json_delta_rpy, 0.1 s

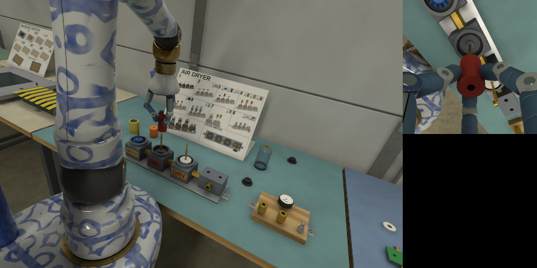R 376 82 192, 0 0 -100, 50 -87 -1, 22, tips 0 -19 146, 18 10 146, -16 9 146. Base. Camera -152 -301 510, 80 36 -48, 47 -87 13

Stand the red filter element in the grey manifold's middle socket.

{"arm": {"position": {"x": -0.7, "y": 0.0, "z": -4.0}, "grip": 0.05}}
